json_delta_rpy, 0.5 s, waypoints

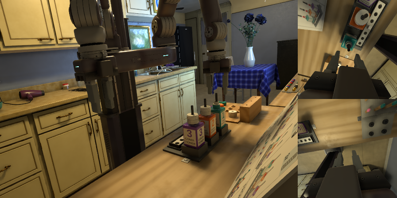R 285 -374 228, -1 1 -100, 1 -100 -1, 30. L 385 82 173, 0 -1 -100, -97 -23 0, 47. Base. Camera 715 -634 347, -69 69 -23, 72 68 -11

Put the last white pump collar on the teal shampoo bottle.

{"right": {"position": {"x": -0.1, "y": 0.3, "z": 0.2}, "rotation": {"roll": -0.1, "pitch": 0.0, "yaw": 0.0}}, "left": {"position": {"x": -2.3, "y": 74.8, "z": -36.9}, "rotation": {"roll": -0.1, "pitch": -0.2, "yaw": 34.4}}}
